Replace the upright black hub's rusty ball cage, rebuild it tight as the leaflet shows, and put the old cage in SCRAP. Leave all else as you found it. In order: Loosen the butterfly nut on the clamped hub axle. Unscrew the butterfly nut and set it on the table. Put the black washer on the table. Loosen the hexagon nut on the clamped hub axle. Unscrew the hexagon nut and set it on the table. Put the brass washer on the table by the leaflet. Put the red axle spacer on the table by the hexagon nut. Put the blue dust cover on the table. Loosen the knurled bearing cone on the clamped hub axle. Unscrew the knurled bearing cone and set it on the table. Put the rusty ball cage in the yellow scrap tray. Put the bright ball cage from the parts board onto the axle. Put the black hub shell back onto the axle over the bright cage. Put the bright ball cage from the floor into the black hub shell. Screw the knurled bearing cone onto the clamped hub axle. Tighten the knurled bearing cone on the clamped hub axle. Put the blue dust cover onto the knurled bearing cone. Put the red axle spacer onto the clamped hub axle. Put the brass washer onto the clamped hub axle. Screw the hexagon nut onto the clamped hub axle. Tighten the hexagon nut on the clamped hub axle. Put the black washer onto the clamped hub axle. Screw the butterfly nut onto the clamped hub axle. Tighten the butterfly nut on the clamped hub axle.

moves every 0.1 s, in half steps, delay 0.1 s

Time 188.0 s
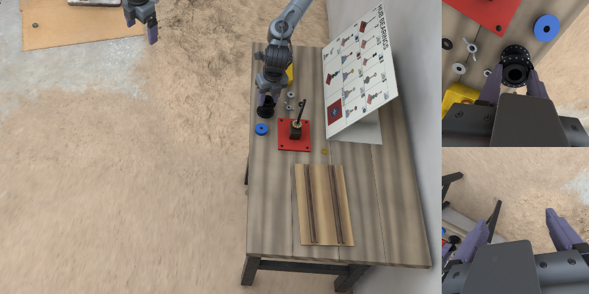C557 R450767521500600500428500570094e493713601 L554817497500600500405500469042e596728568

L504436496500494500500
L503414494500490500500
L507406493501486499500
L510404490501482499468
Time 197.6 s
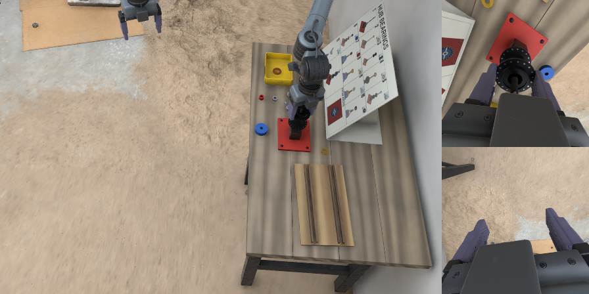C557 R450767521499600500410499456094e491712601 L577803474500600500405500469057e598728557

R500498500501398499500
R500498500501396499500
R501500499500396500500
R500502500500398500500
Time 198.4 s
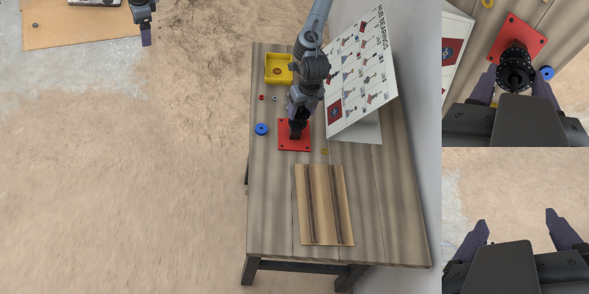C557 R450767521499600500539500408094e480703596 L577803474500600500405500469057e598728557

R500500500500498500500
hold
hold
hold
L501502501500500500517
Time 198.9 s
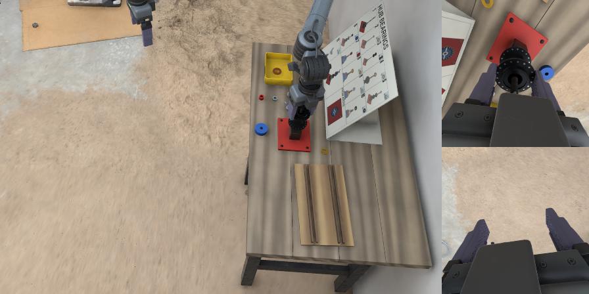C557 R450767522500600500542500409094e479702595 L577803474500600500405500469057e598728557

hold
hold
hold
hold
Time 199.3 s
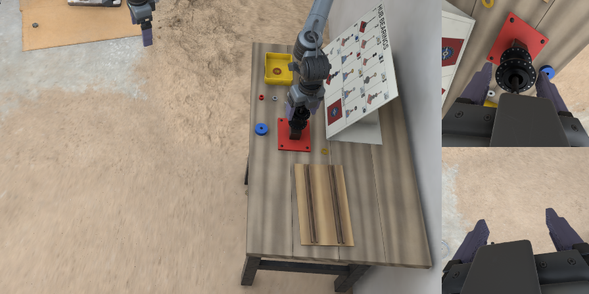C557 R450767522500600500542500409094e479702595 L578803474500600500405500469074e598728558

hold
L499496499
L499484499
L500468500
L503448500
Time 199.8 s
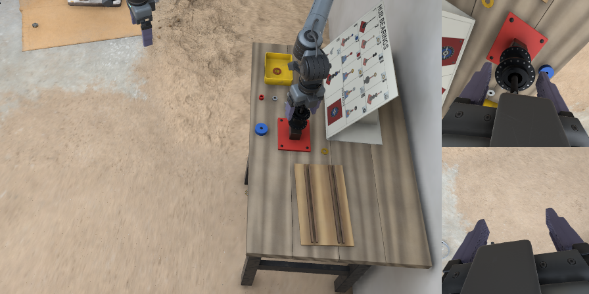C557 R450767522500600500542500409094e479702595 L577802474500600500405500469074e598728558

L503432500
L500430500
L499438501
R500500500 L499450501
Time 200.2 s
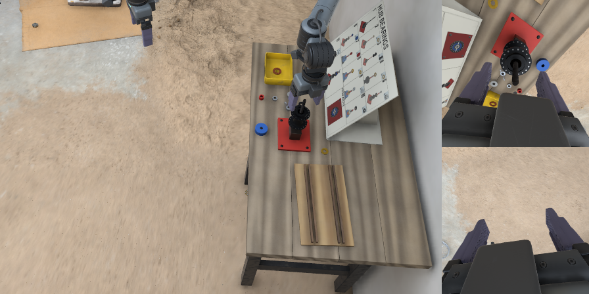C557 R450767521500600500542500409094e479702595 L578788474500600500405500469074e606729557

L500460500
L500472500
L501482499
L500492500
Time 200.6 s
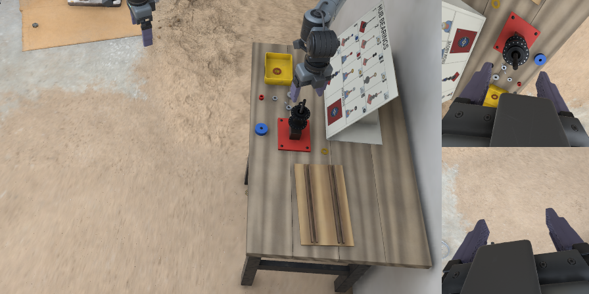C557 R450767521500600500542500409094e479702595 L578779474500600500405500469074e612728555

hold
hold
B503499497
B510494489
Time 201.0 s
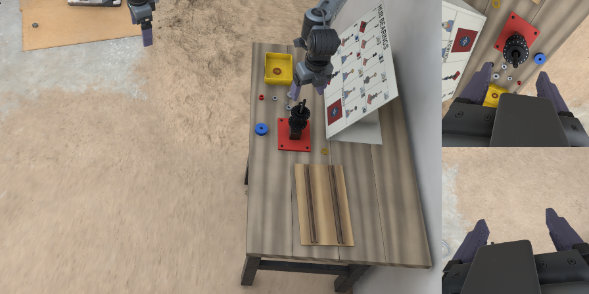C557 R450767521500600500542500409094e479702595 L578778474500600500405500469074e612728554

B520488477
B530482465
B539476454
B546472446
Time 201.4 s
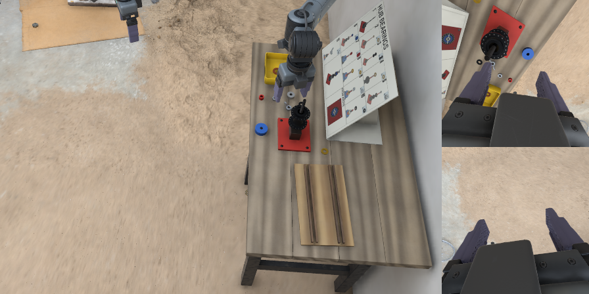C557 R432767528500600500534500406094e464702601 L555778470500600500403500477074e592728547

B551468441
B554466438
B554466437
B552467438
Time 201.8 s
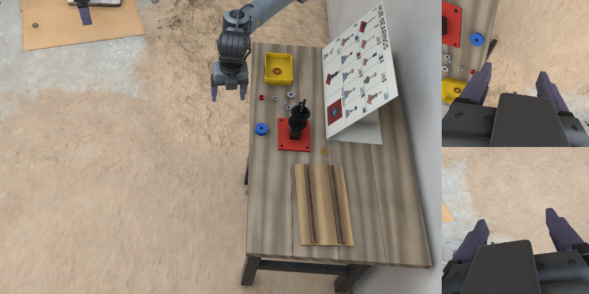C557 R399767546500600500519500402094e444702611 L511778469500600500400500492074e563728539

B548470443
B542474450
B535479459
B526484469
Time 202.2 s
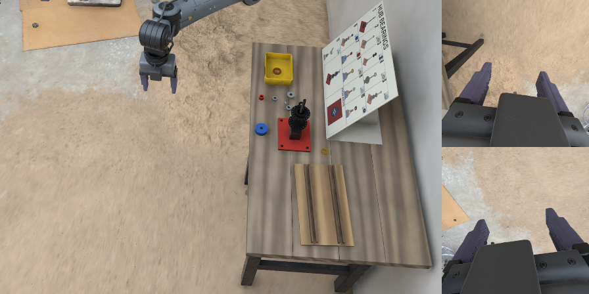C557 R365767571500600500502500400094e422702627 L462778476500600500400500510074e527728536

B516490481
hold
hold
hold
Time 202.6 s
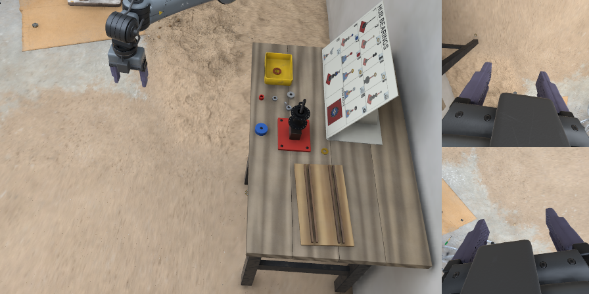C557 R354767582500600500495500400094e414702634 L445778481500600500401500516074e513728536

hold
hold
hold
hold
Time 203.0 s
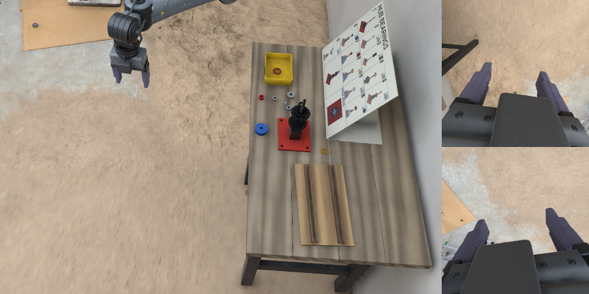C557 R355767582500600500495500400094e415702634 L446778481500600500401500516074e514728536

R500502500 L500502500
R500506500e500506500 L500506500e500506500
R500514500e500514500 L500514500e500514500
R500520500e500522500 L500520500e501522499
R500526500e500526500 L500526500e501526499
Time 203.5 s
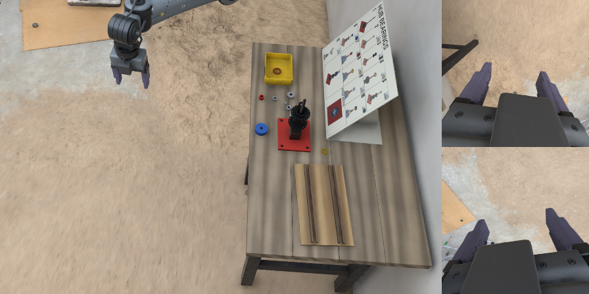C557 R355769582500600500495500400094e415703634 L446780481500600500401500516074e514730536

R500530500e500532500 L500532500e501532499
R500538500e500538500 L500538500e500538500
R500544500e500542500 L500542500e499542501
R500550500e500542503 L500548500e498542504
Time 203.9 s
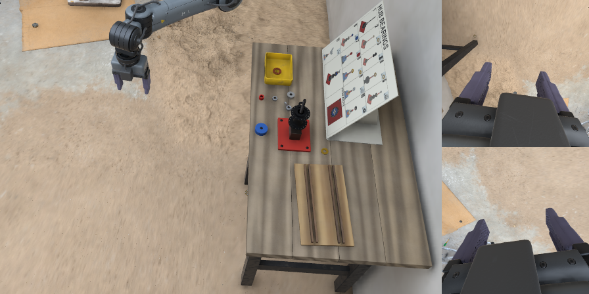C557 R355776582500600500495500400094e415710634 L446787481500600500401500516074e513737536

R500548500e500542503 L500548500e498542504
R500546500e500542503 L500548500e498542504
R500542500e500540500 L500542500e500542500
R500540500e500540500 L500540500e501540499
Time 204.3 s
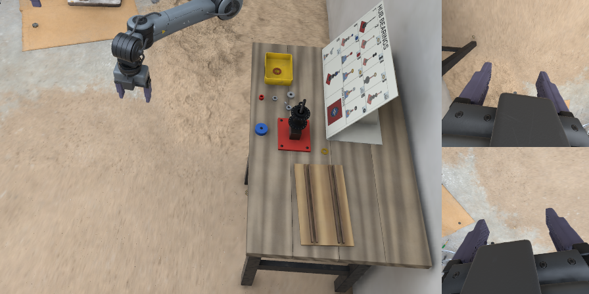C557 R355788582500600500495500400094e415722635 L446799481500600500401500516074e513748537

R500538500e500540500 L500538500e500540500
R500540500e500540500 L500540500e500540500
R500540500e500540500 L500538500e501540499
R500540500e500540500 L500540500e500540500
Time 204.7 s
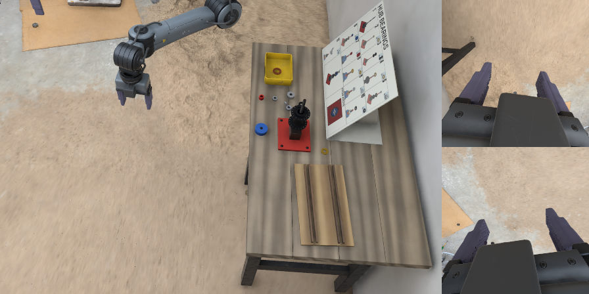C557 R355795582500600500495500400094e414728635 L446806481500600500401500516074e513755537

R500538500e500540500 L500540500e500540500
R500542500e500540500 L500542500e500540500
R500540500e500540500 L500540500e500540500
R500538500e500540500 L500538500e500540500
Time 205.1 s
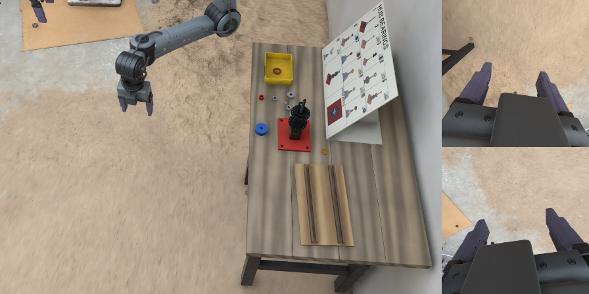C557 R355804582500600500495500400094e414737635 L446815481500600500401500516074e513764537

R500538500e501540499 L500538500e501540499
R500538500e501540499 L500538500e501540499
R501540499e500540500 L500538500e500540500
R500540500e500540500 L500538500e500540500
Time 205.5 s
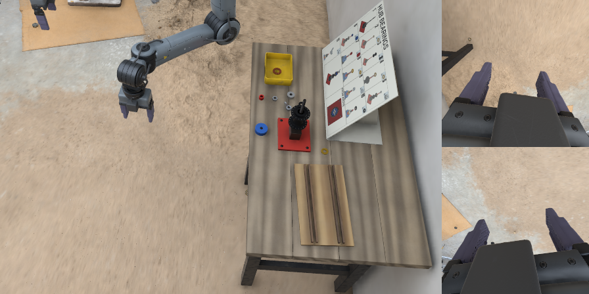C557 R355813582500600500495500400094e415746635 L446824481500600500401500516074e513773537

R500542500e500540500 L500544500e499540501
R500542500e500540500 L500544500e499540501
R500540500e500540500 L500540500e500540500
R500538500e500540500 L500536500e501540499
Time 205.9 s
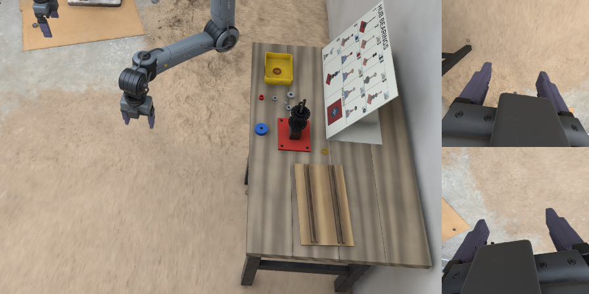C557 R355823582500600500495500400094e415757635 L446834481500600500401500516074e513784537

R499538499e500540500 L500538500e501540499
R499538499e499540499 L500538500e501540499
R500540500e500540500 L500540500e500540500
R500540500e500540500 L500540500e500540500
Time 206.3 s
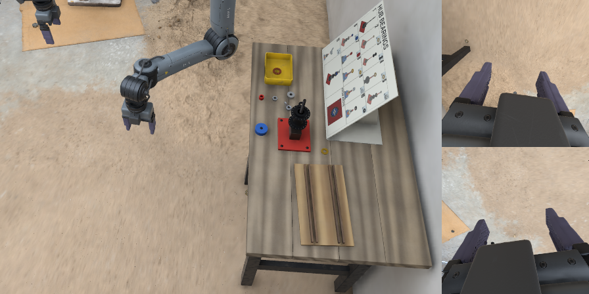C557 R355831582500600500495500400094e414764635 L446842481500600500401500516074e513790537

R501542501e500540500 L500542500e499540501
R500542500e500540500 L500542500e499540501
R500538500e500540500 L500538500e500540500
R500538500e500540500 L500538500e501540499
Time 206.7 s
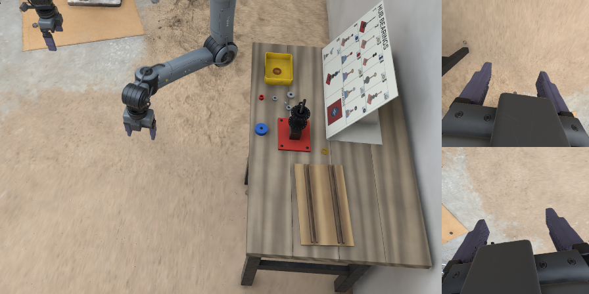C557 R355840582500600500495500400094e414773635 L446851481500600500401500516074e513799537

R500542500e500542500 L500542500e500540500
R500540500e500540500 L500540500e500540500
R500540500e500540500 L500540500e500540500
R500540500e500540500 L500540500e500540500
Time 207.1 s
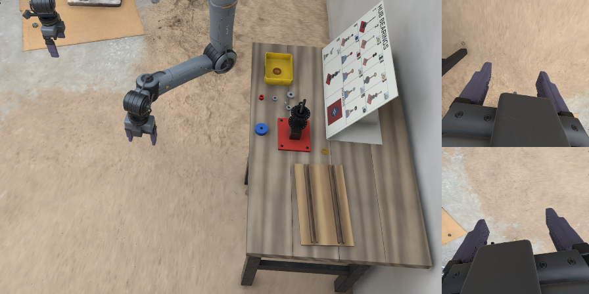C557 R355849582500600500495500400094e414784635 L446860481500600500401500516074e513810537

R500540500e500540500 L500540500e500540500
R500540500e500540500 L500538500e500540500
R500538500e500540500 L500538500e500540500
R500538500e500540500 L500538500e500540500
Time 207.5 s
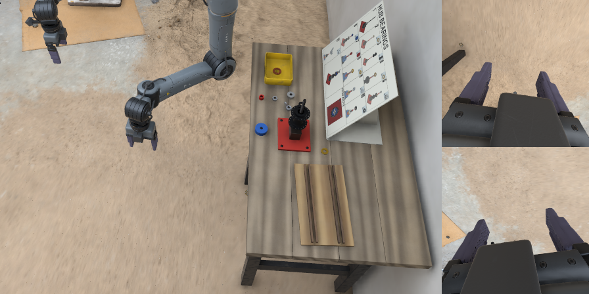C557 R355858582500600500495500400094e414792635 L446869481500600500401500516074e513819537

R500534500e500540497 L500536500e501540499
R500530500e502540496 L500530500e503540494
R500522500e502532496 L500524500e503532494
R500516500e501520499 L500516500e501520499
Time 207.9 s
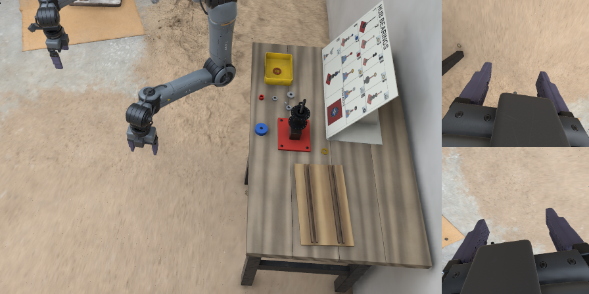C557 R355865582500600500495500400094e415799634 L446876481500600500401500516074e513826537

R499510499e500508500 L500510500e500510500
hold
hold
hold
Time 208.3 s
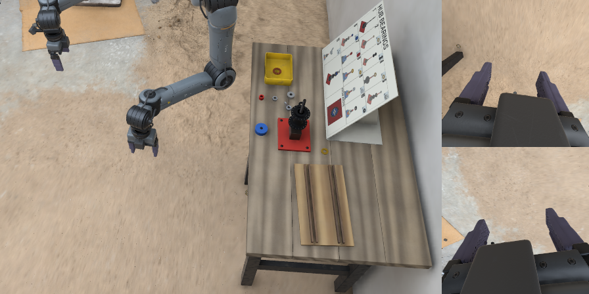C557 R355867582500600500495500400094e415802634 L446878481500600500401500516074e514828536

R501504501 L500504500
R501510501e500510500 L500510500e500508500
R500518500e500518500 L500516500e500518500
R500524500e500526500 L500524500e500526500
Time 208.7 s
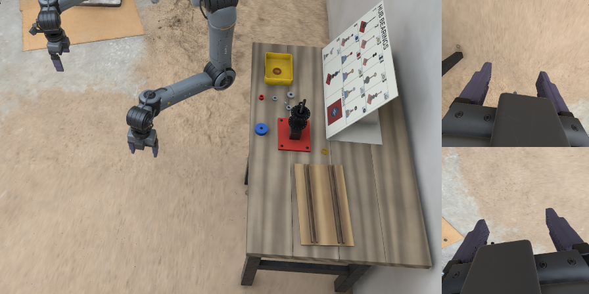C557 R355868582500600500495500400094e415803634 L446880481500600500401500516074e514829536

R500530500e500532500 L500532500e500532500
R500540500e500538500 L500540500e500538500
R500546500e499542501 L500546500e499542501
R500552500e498542504 L500550500e497544506
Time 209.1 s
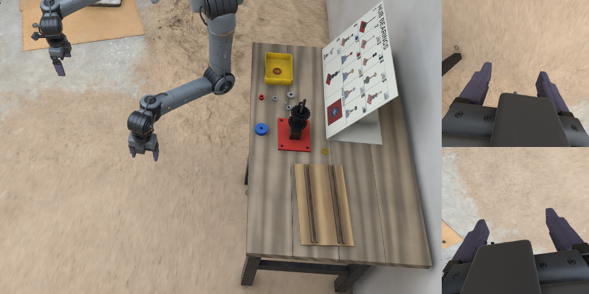C557 R355876582500600500495500400094e415809634 L446887481500600500401500516074e513836536

R500550500e498542504 L500550500e497542506
R500544500e501542501 L500544500e499540501
R500540500e500540500 L500540500e500540500
R501540499e500540500 L500540500e500540500
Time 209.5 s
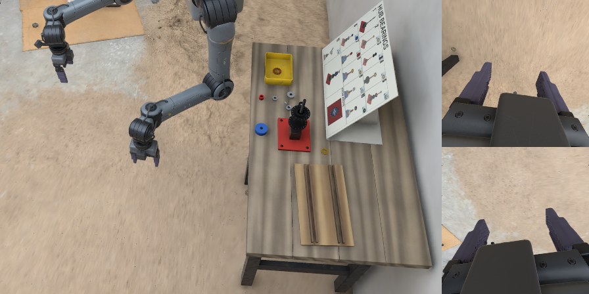C557 R355887582500600500495500400094e415819635 L446898481500600500401500516074e513845537

R500542500e500540500 L500542500e500540500
R500540500e500540500 L500538500e500540500
R500540500e500540500 L500540500e500540500
R499538499e500540500 L500540500e500540500
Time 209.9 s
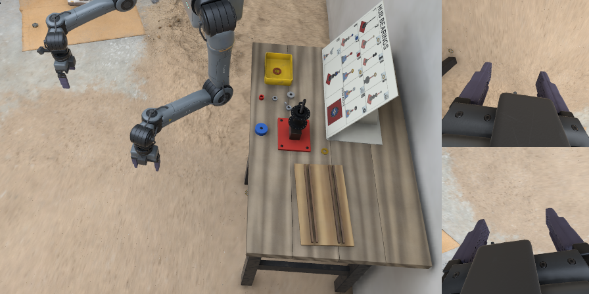C557 R355897582500600500495500400094e414830635 L446908481500600500401500516074e513856537

R500538500e501540499 L500538500e501540499
R500538500e501540499 L500536500e501540499
R500542500e500540500 L500542500e500540500
R500540500e500540500 L500542500e499540501
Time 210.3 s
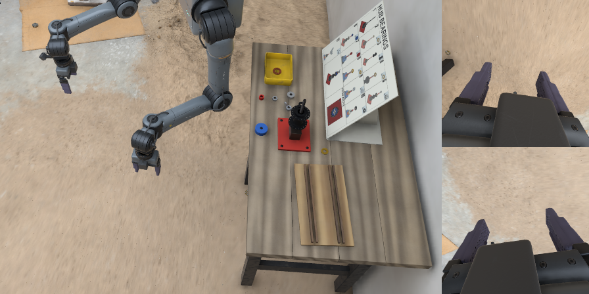C557 R355905582500600500495500400094e415839635 L446916481500600500401500516074e513865537

R500538500e500540500 L499540501e500540500
R500538500e500540500 L500538500e501540499
R500542500e500540500 L500540500e500540500
R500542500e500540500 L500540500e501540501
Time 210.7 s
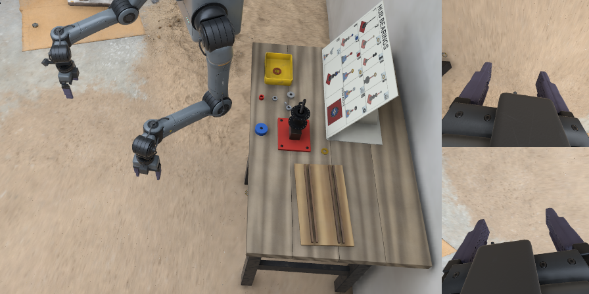C557 R355913582500600500495500400094e415845635 L446924481500600500401500516074e513872537

R500540500e500540500 L500540500e500540500
R500540500e500540500 L500540500e500540500
R500538500e500540500 L500538500e501540499
R500538500e500540500 L500538500e500540500
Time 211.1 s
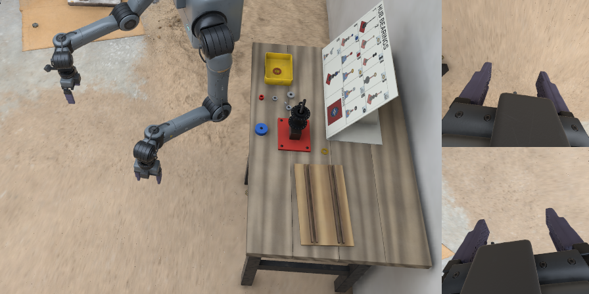C557 R355922582500600500495500400094e415854635 L446933481500600500401500516074e513880537

R500540500e500540500 L500540500e500540500
R500540500e500540500 L500542500e500540500
R500540500e500540500 L500542500e500540500
R500540500e500540500 L500540500e500540500
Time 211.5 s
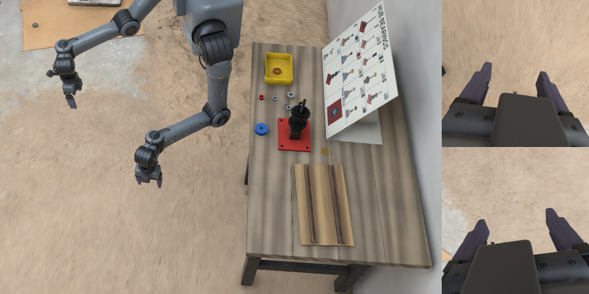C557 R355931582500600500495500400094e415863635 L446942481500600500401500516074e513889537

R500540500e500540500 L500540500e500540500
R500540500e500540500 L500540500e500540500
R500540500e500540500 L500540500e500540500
R500540500e500540500 L500538500e500540500
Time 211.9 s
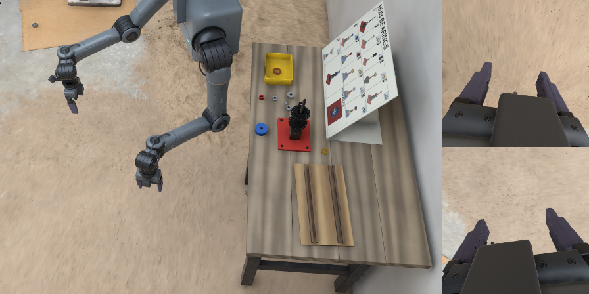C557 R355940582500600500495500400094e414872635 L446951481500600500401500516074e513898537

R500534500e500540497 L500534500e503540497
R500528500e503540494 L500528500e506540495
R499520499e502530496 L500520500e504530496
R501512499e501514499 L500512500e501516499
